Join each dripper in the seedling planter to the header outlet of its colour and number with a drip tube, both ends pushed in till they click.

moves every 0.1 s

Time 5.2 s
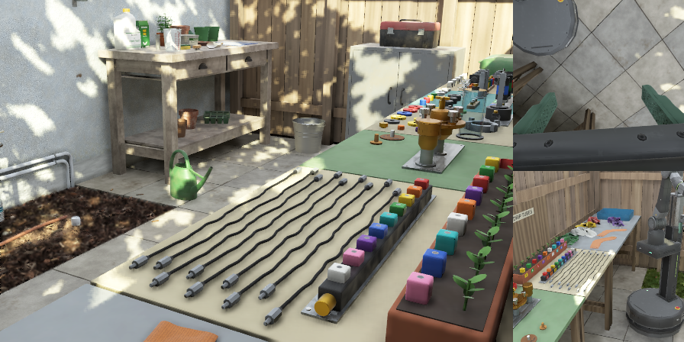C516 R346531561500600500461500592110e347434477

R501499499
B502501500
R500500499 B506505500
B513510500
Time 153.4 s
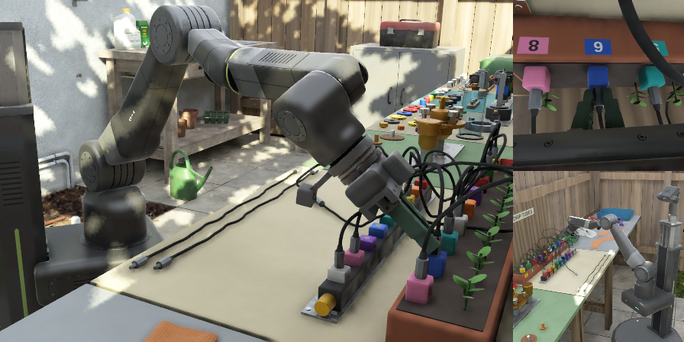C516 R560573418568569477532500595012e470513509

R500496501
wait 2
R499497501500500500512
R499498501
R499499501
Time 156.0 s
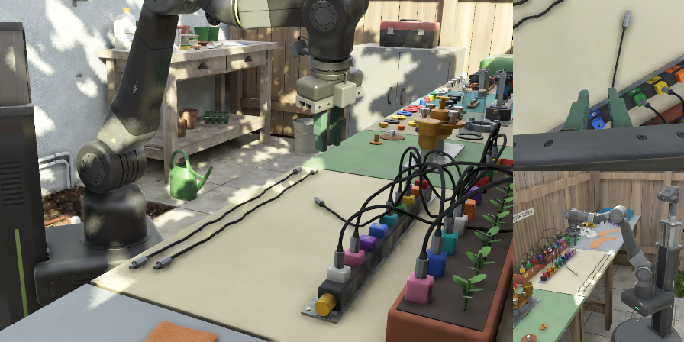C516 R534561496502597524579484559024e462493542

R513525559515510515500
R510529553515510515500
R506534547516510515500
R501538538515509514500
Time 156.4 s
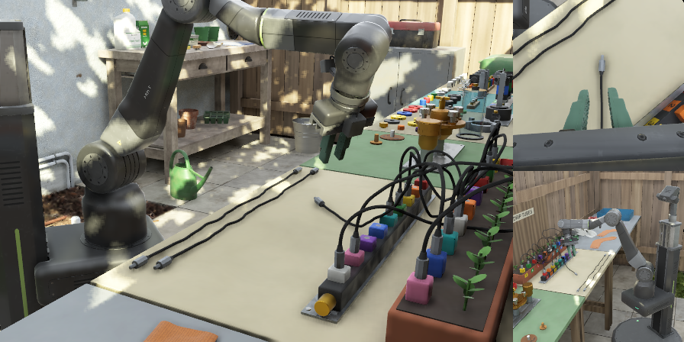C516 R538573518486588545590492544024e472498543

R497541529513508512500
R495537521510507509500
R495531515507505506500
R496521510504502503500
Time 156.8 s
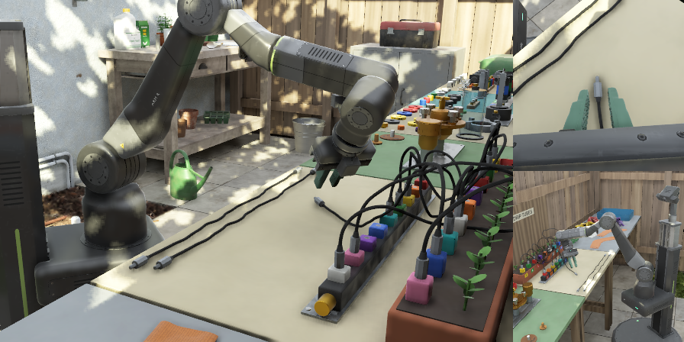C516 R537589528479578559594499534024e479503540

R497512506
R498505503500500500500
hold
hold
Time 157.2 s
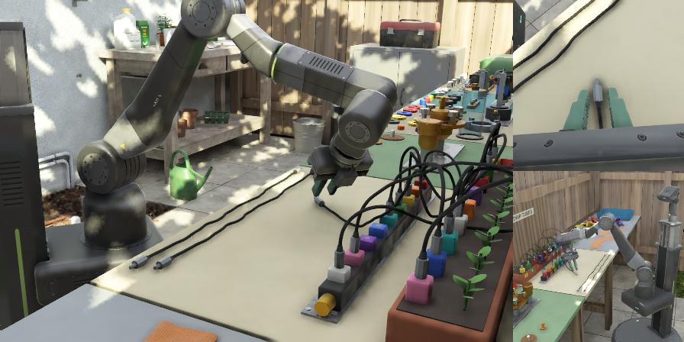C516 R537593530479577561594500533024e480504540

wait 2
R499502501
R498506503
R497509504
R497510505
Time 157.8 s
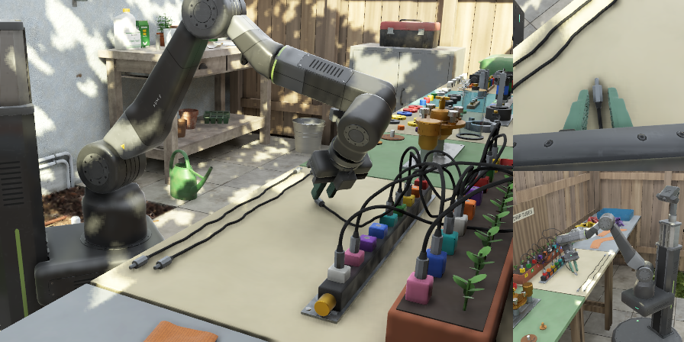C516 R536595530479577561594500533024e480504540

R498510504
R498508503
R499504502
hold
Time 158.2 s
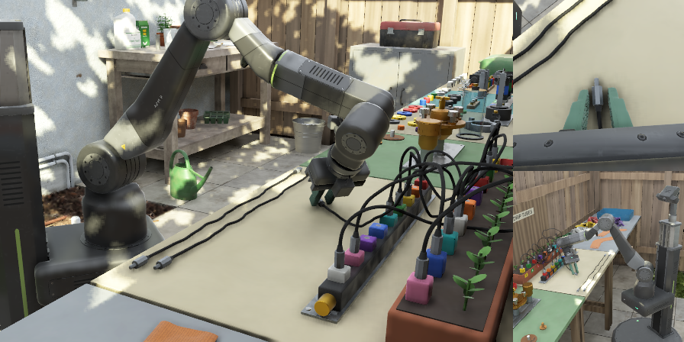C516 R536598532479577561594500533024e481505540

hold
hold
hold
R498499500500500500476
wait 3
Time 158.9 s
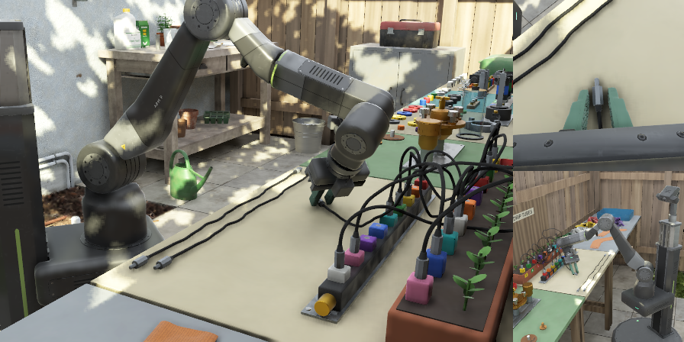C516 R536598532478577561594500533024e481505540

hold
hold
hold
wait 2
R500495500
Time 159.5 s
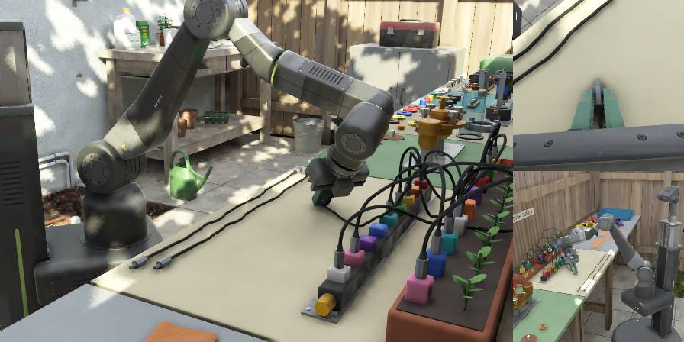C516 R536598532478577561594500533012e481505540

R501488498499500499500
R501479494496498496500
R502472491494495492500
R504465487490492488500
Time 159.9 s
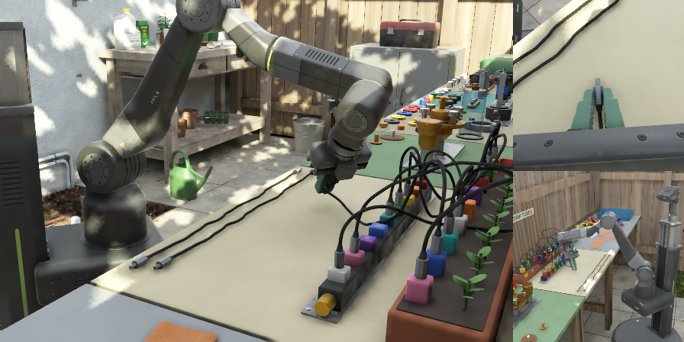C516 R537589529482582555592495538012e477501542

R505460483487490485500
R504460480485489482500
R503463477484488481500
R501468473483488480500
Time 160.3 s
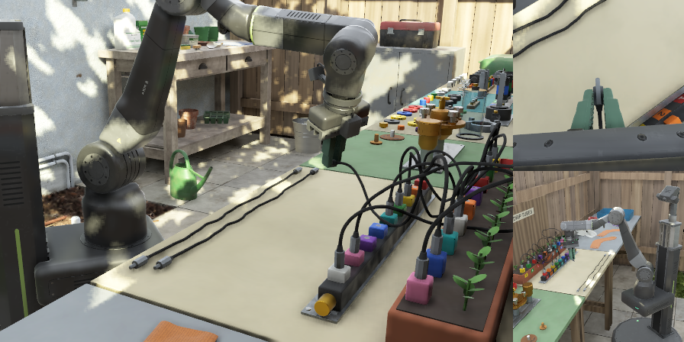C516 R539575521496593536583483553012e466493548

R498473468483487480500
R494478463483487480500
R493481460483488480500
R492484459483488480500
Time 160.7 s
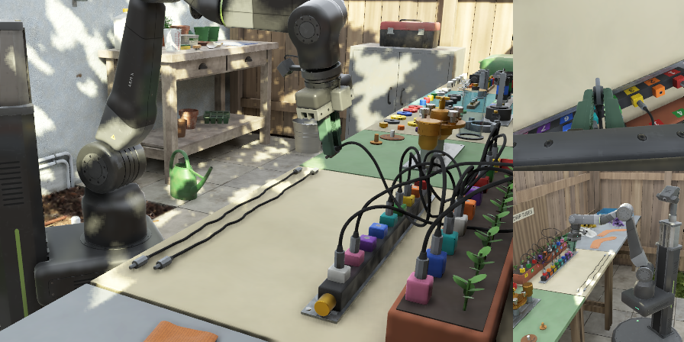C516 R537564503523597512563476574012e453487551

R492486459483488481500
R496490461483488481500
R502495464483488480500
R510503468483488480500
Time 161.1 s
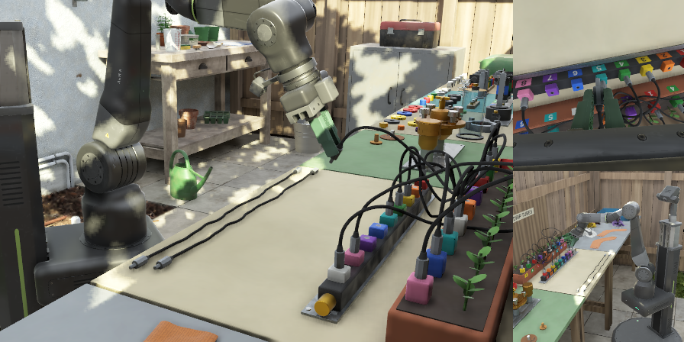C516 R537561487549587496541481589012e443485551

R516511472484488480500
R523517475484488481500
R525521478485488482500
R524524481487490485500
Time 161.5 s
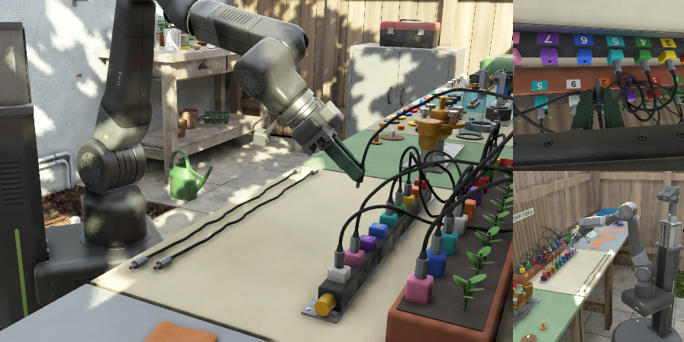C516 R546569476572569489521494598012e446486546

R521525484490493488500
R517523489494496492500
R511520493497498496500
R506514498498499498500
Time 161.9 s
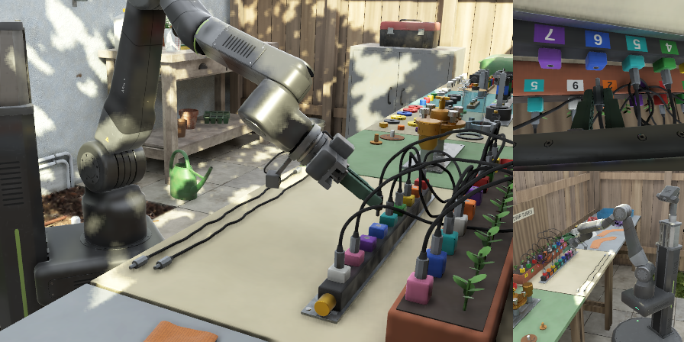C516 R553578471579561487516500599012e453491538

R502508500499499499500
R500504501
hold
R500499501
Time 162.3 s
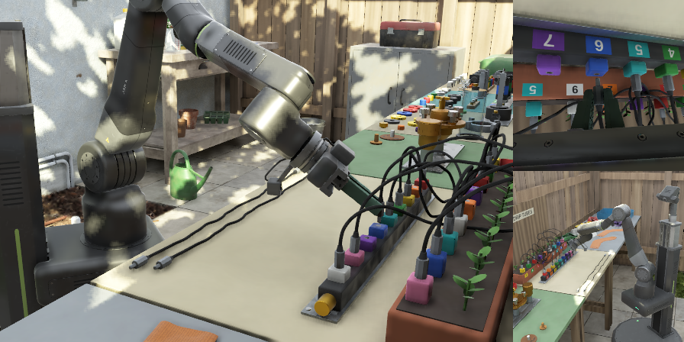C516 R553580471579560488515500599012e455491537

hold
hold
hold
R499501500
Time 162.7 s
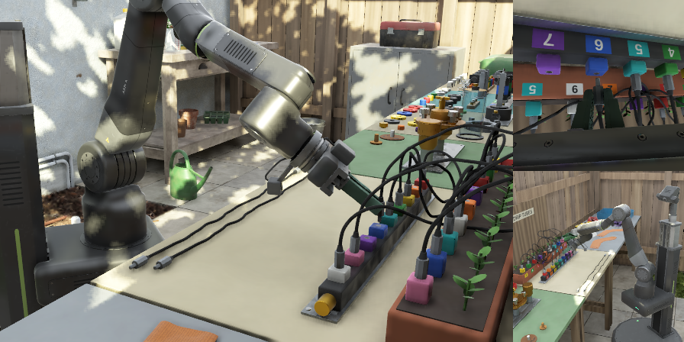C516 R553580471579560488515500599012e455491537

R498504500
R498507500
R499509500
R500510501
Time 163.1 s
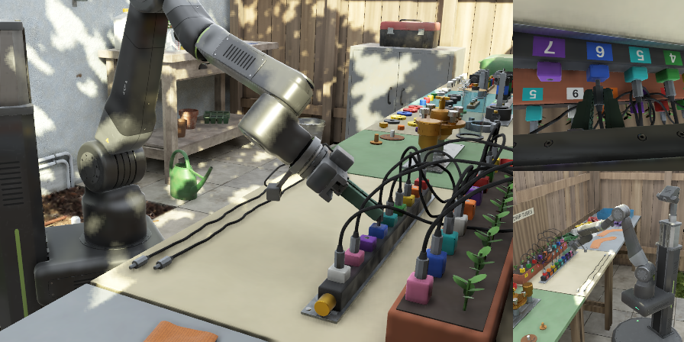C516 R553582471579560488515500599012e455492536

R499513501
R499518501
R500522500
R500525500
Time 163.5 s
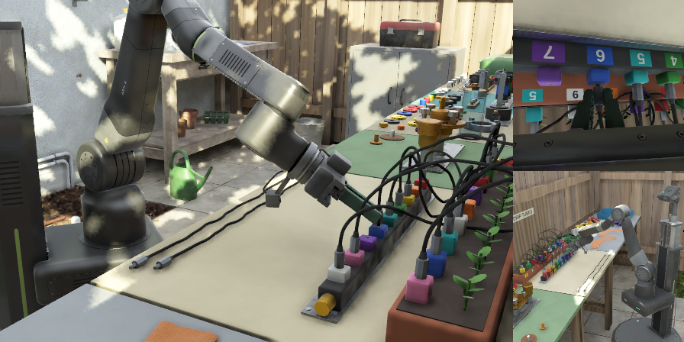C516 R553584471581557487515501599012e456493534

R500526500
R500519501
R499512501
R500504501
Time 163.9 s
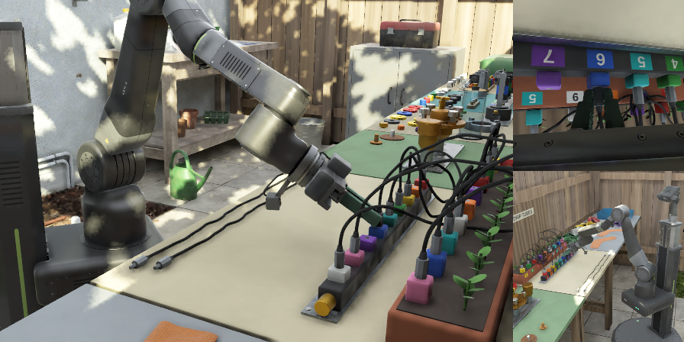C516 R553585471581557487515501599012e456493534

R499498501
R499496501
hold
hold
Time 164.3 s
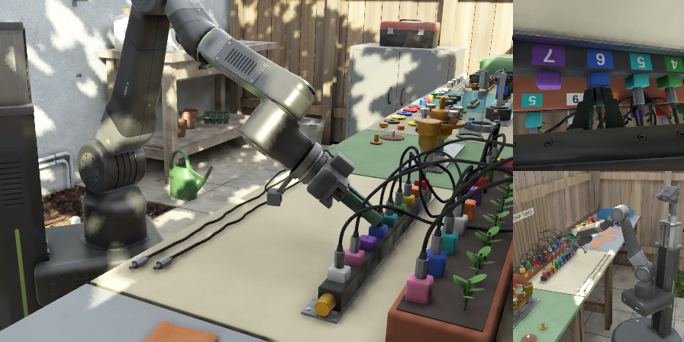C516 R553585471579560488515500599012e456493535

hold
hold
hold
R499497500500500500512
R499498500
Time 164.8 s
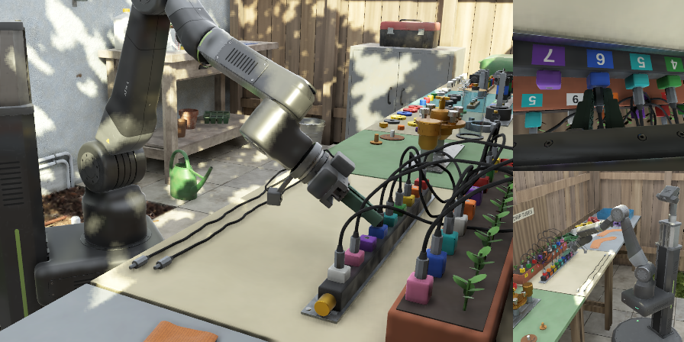C516 R553585471578561488515500599012e456493535

R499499500
R498500501
R496499502
R492495502
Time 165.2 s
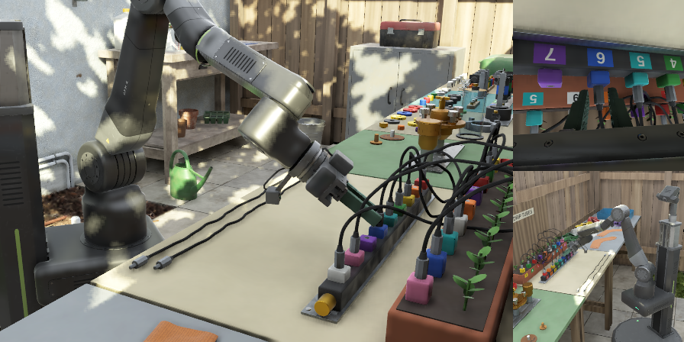C516 R552584471579560488515500599024e456492535

R486488503499499501500
R480481505498498504500
R474471508496495509500
R470466510493492514500
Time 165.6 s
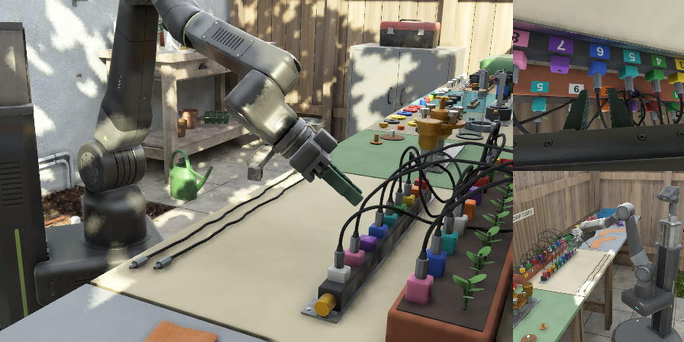C516 R545576473575565489511504599024e449488541

R467464511491489519500
R464465510489488522500
R460472506488488524500
R456482503488487525500
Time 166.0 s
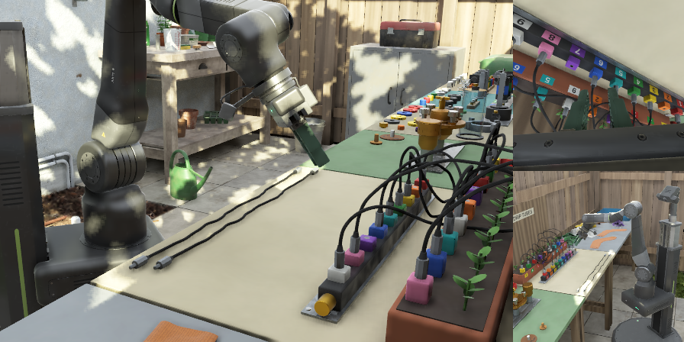C516 R527562476551585488488521597024e440484550

R451494498488487525500
R448503495488486525500
R446509493489486525500
R445511492489487525500
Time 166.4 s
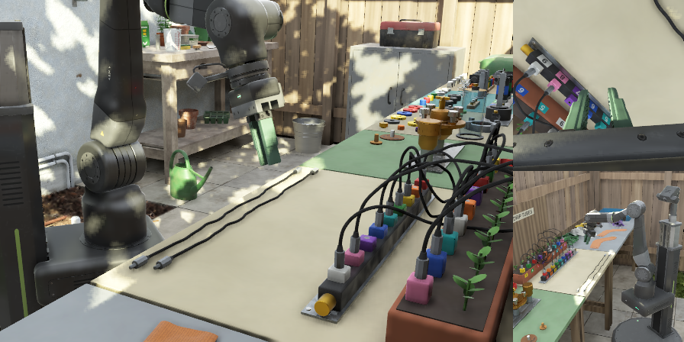C516 R505563474522595480461528588024e435483554

R445511492488487525500
R445511492488486525500
R447513491488486525500
R450515490488486525500
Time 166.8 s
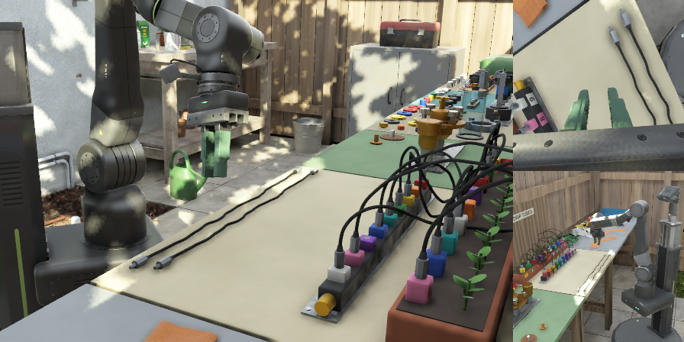C516 R483568470494593464435523573024e431482557

R458521489488486525500
R467527488488487524500
R477534487489488523500
R484537486490489521500
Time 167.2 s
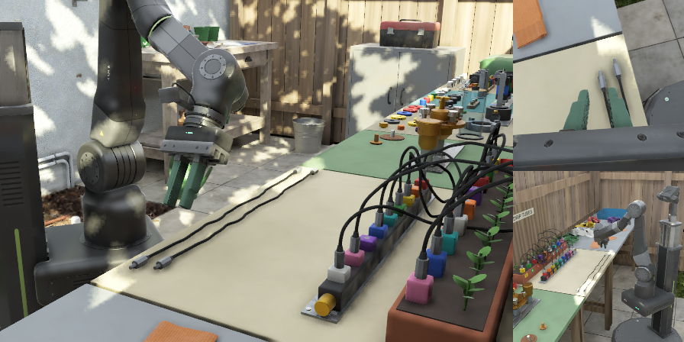C516 R470580464472580447418509556024e435483554

R490535487492491517500
R493529489494493512500
R495520493496496506500
R497512496498498502500
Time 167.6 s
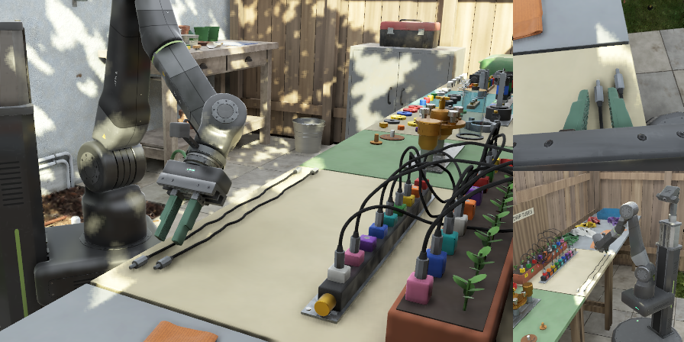C516 R467591459466571438413500549024e444486545

R498505499
hold
hold
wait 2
R500500501
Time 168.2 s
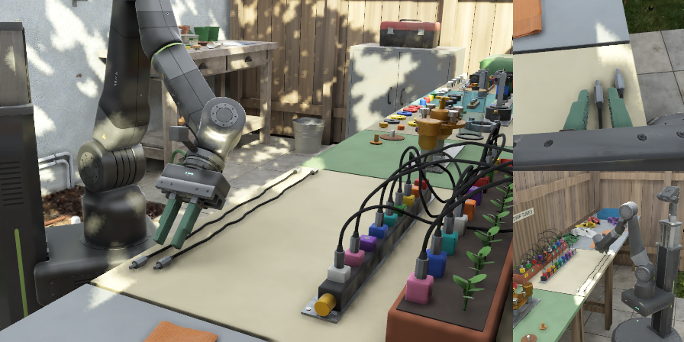C516 R467592459466571438412500548024e445487544

R500502500
R499504499
R498508498
R497511497
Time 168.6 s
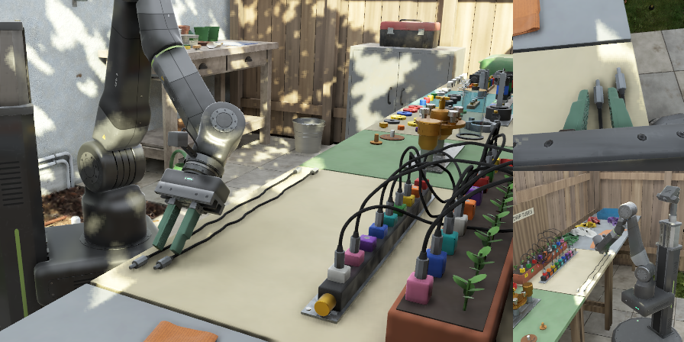C516 R467595458466571438412500548024e446487542

R497511496
R497509497
R499506499
R500503500
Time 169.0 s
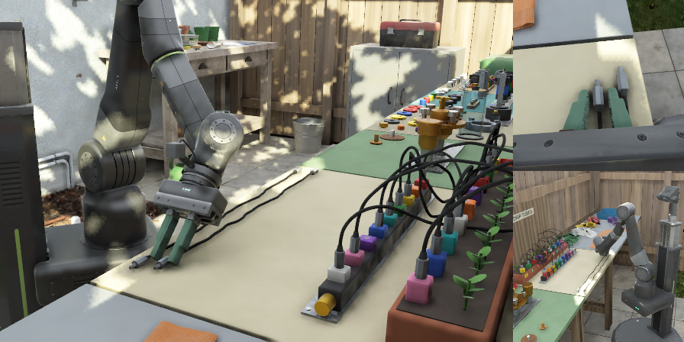C516 R466598457466571438412500548024e448488539

hold
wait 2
R499499501500499500476
hold
R499499501500500500500
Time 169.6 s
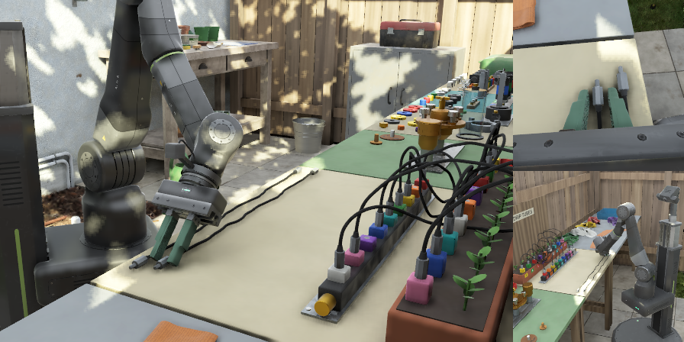C516 R466598457466571438412500548024e448488539

hold
hold
hold
R501497501
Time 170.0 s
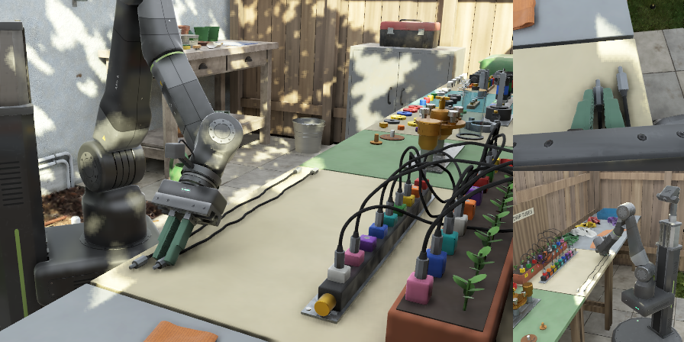C516 R466598457466571438412500548012e448488539

R501491502500501499500
R503481506501502497500
R505470511502505494500
R510459516503508489500
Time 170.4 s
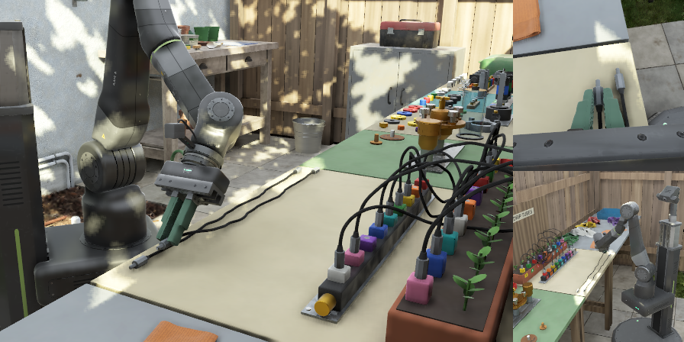C516 R468589460468574441415505552012e444486545

R515451519504512484500
R524450520506514481500
R534456517507515479500
R546464512507516478500
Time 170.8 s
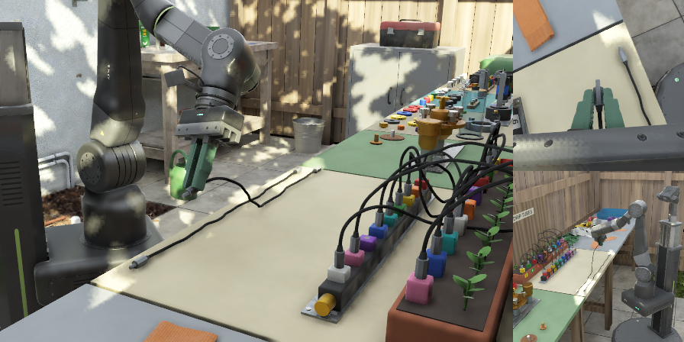C516 R479569467480586453431522569012e434482556

R556472508506517478500
R562477505506517478500
R564480503507516478500
R565480503507516477500
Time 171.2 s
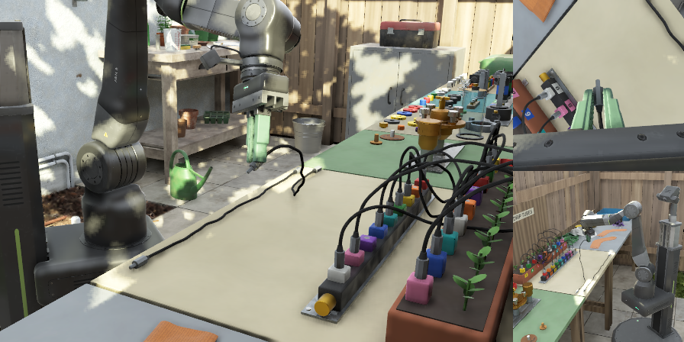C516 R506560469499594465460532586012e440484553

R566481503506516477500
R566482504506516477500
R566485505506516477500
R566488506506517477500
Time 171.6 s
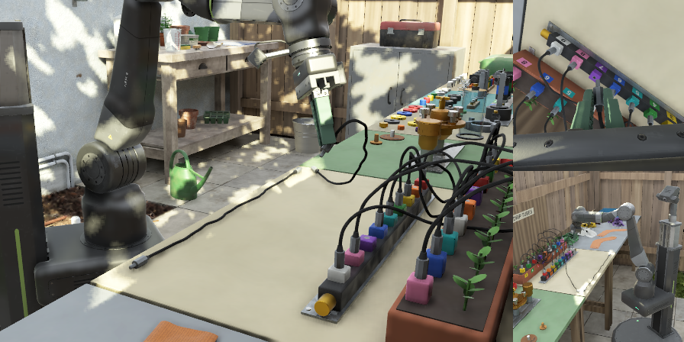C516 R534553471522593471492531595012e450487548

R567490507506517477500
R566493507506517477500
R565497505506516477500
R562505501506516477500
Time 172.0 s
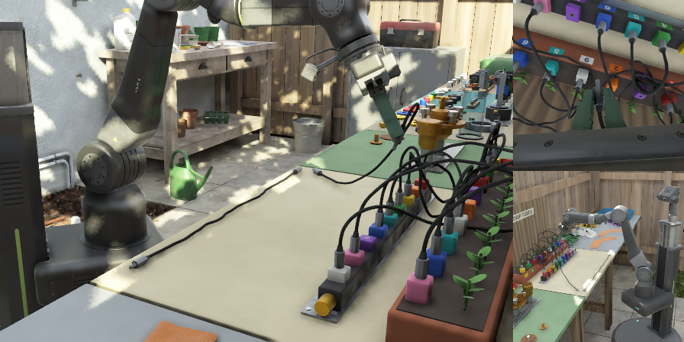C516 R562550474545585472524519595012e461491546

R558514497506516478500
R551522493505514480500
R543528491504512483500
R532529491502509488500
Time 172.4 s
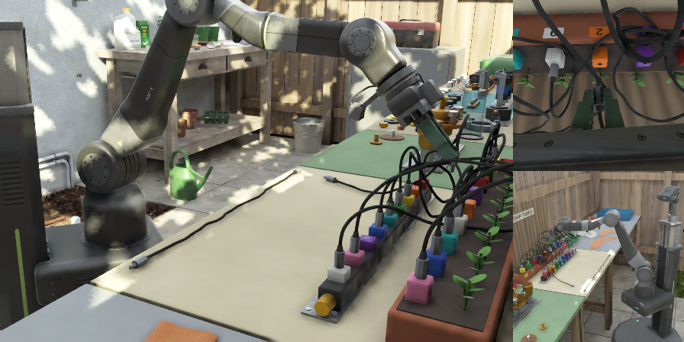C516 R583560471559574468545503589012e472498543

R521526492501505493500
R511520495500502496500
R504512497500501498500
R500506499
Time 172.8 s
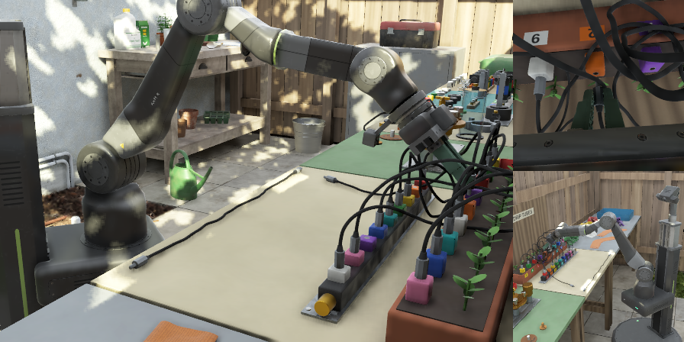C516 R588568470562571466548500588012e478502541

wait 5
R499499500
hold
hold
hold
R498501501
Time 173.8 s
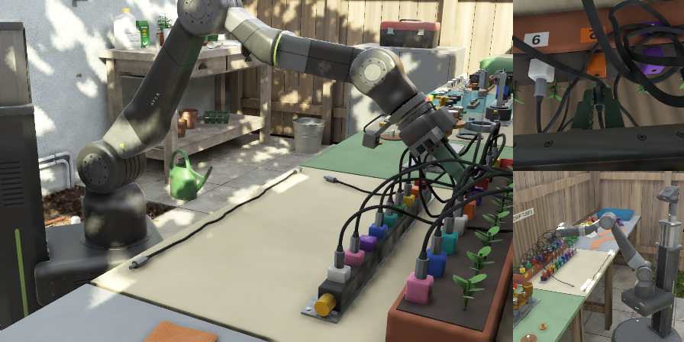C516 R588568469562571466548500588012e478502540

R497503501
R497505500
R498506500
R499508500
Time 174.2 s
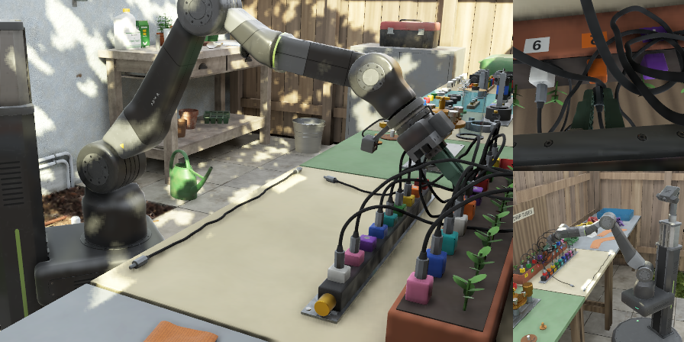C516 R588570469562571466548500588012e478503540

R499508500
R499507500
hold
R499505500
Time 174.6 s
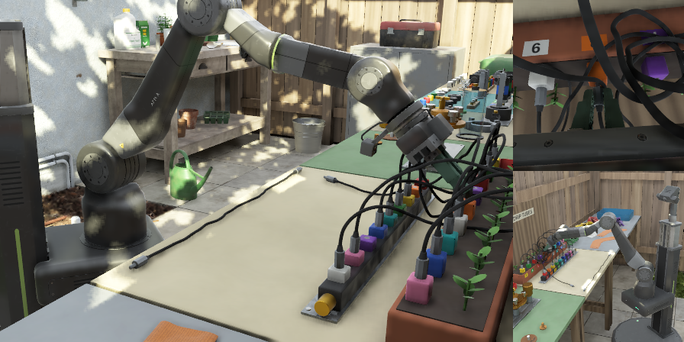C516 R588571469563570466548500588012e478503540

hold
R499506500
R499510500
R499515500
R499520500
R499525500
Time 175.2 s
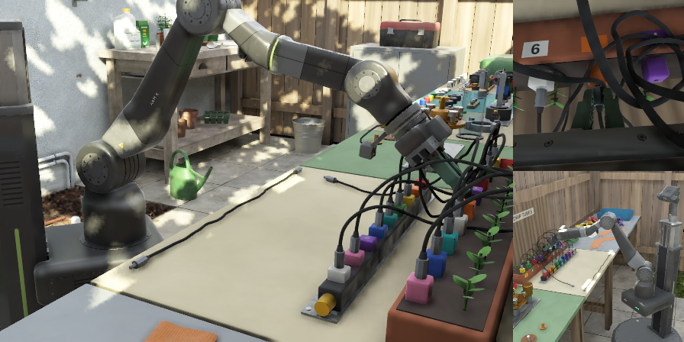C516 R587572469564568465548500588012e478503540

R499528500
R499525500
R499520500
R499513500
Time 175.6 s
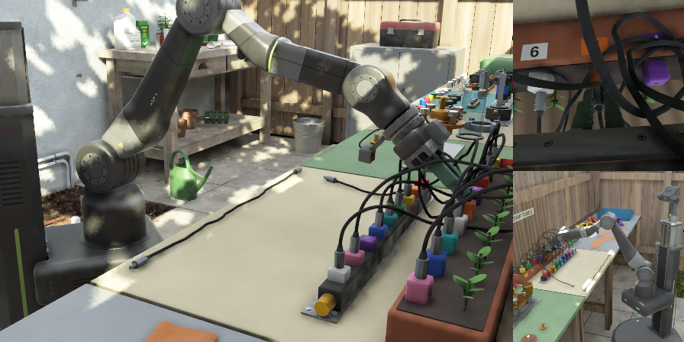C516 R587573469565567465548500588012e479503540

R499506500
R499499500
R499498500
hold
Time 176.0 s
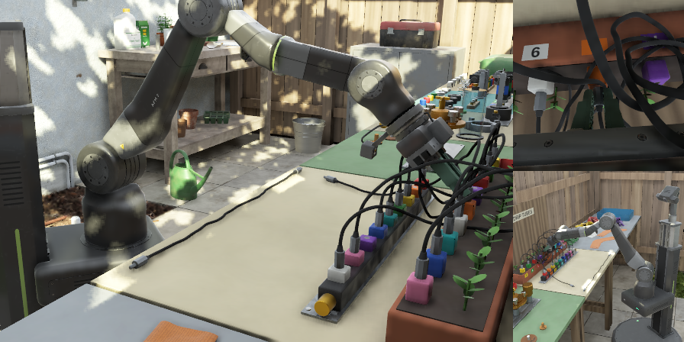C516 R588573469562571467548500588012e479503540

hold
R499498500499500500512
hold
hold
hold
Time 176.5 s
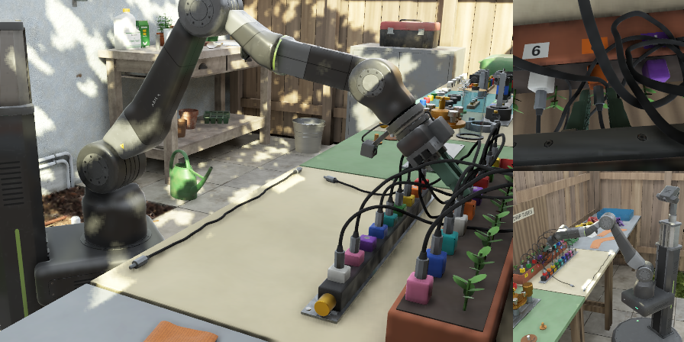C516 R588572469562571466548500588024e479503540

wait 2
R499500501
hold
R497498501
R495495502
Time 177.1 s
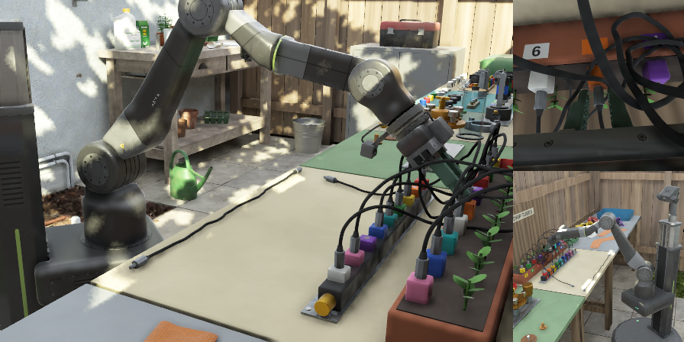C516 R588572469562571466548500588024e479503540

R491488505501500500500
R486481510502501502500
R480472516504501504500
R476465522506502508500
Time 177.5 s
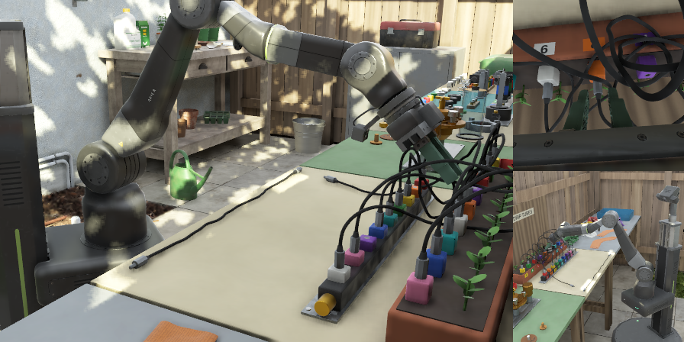C516 R582565473559574468549499587024e473499543

R472462530509503511500
R471466538512504514500
R470475545514505517500
R470486552515505518500
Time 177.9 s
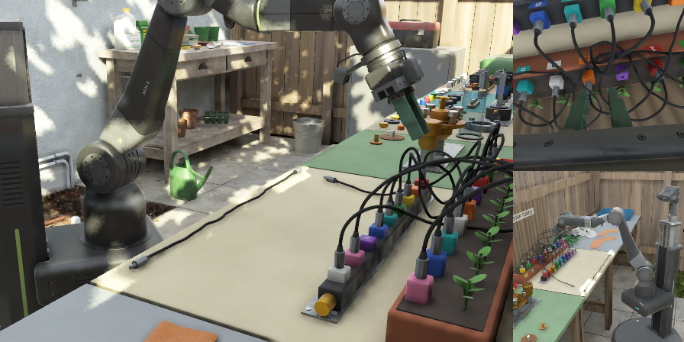C516 R572553485545586476553496585024e466493549

R470497558515505518500
R471503561515505517500
R474509563515505518500
R478513563515504518500
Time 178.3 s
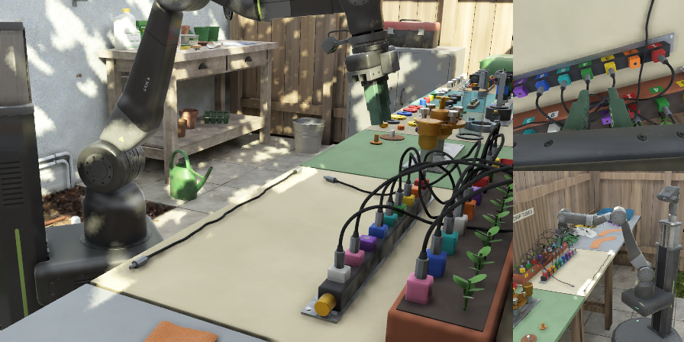C516 R560552510521598493561493579024e464491555

R485517564515504518500
R491521564515505518500
R496524565515505518500
R499525564516505517500
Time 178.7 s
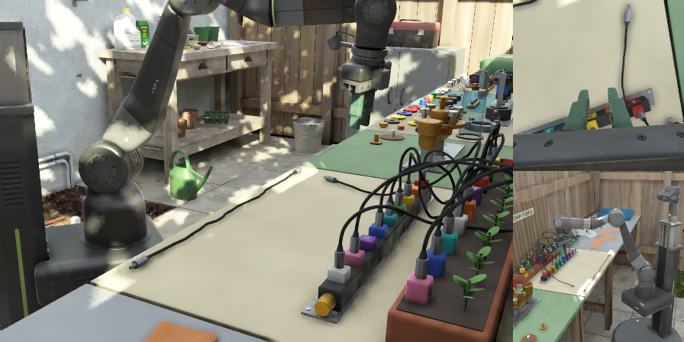C516 R554561539493598516568494573024e471494559

R499528560516505517500
R496533553515505517500
R493538544514505517500
R490542535514505516500
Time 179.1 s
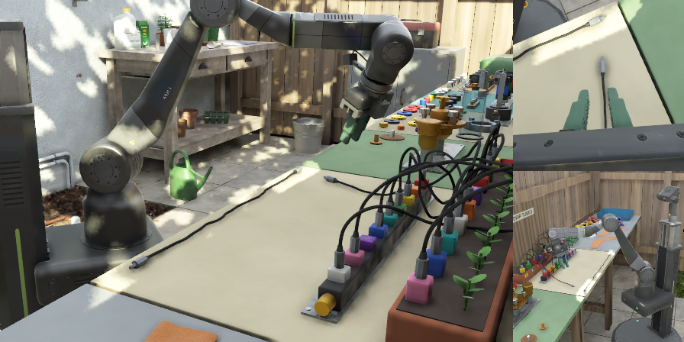C516 R553572560474590534574496567024e481501562

R489541525512504513500
R489537517509503510500
R491527511505502506500
R494518506503501503500
